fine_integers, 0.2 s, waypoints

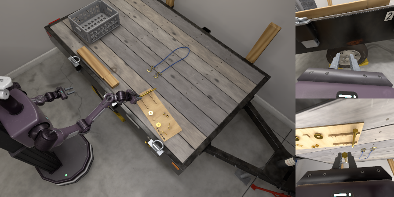R 744 -276 874, 70 -13 -71, 18 98 0, 18. L 422 269 665, 91 -2 -41, -12 -97 -21, 30. Base. Camera 229 -845 2246, 35 33 -88, 73 -68 4
74351,-27628,87384,2095,23490,-915,1838,42155,26866,66532,-25304,3304,-16347,3022,0,0,0

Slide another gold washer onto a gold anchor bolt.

74323,-27649,89359,2099,23443,-919,47,42183,26796,68452,-25298,3303,-16360,3022,0,-14,-1
